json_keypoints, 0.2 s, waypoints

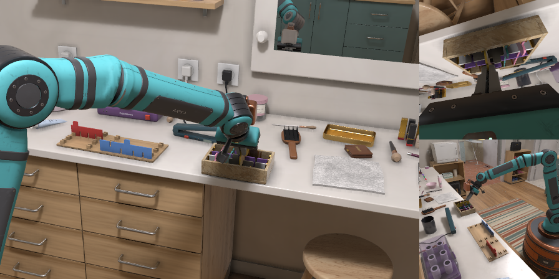R 900 -165 85, 64 18 -74, -26 97 0, 3. Camera -255 -737 690, 79 46 -41, 52 -85 3
{"arm": {"points": [822.9, -186.8, 174.5, 903.3, -176.6, 85.2, 897.2, -154.3, 85.3]}}

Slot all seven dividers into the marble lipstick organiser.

{"arm": {"points": [818.0, -187.9, 156.5, 900.8, -175.5, 70.0, 895.5, -156.1, 70.1]}}
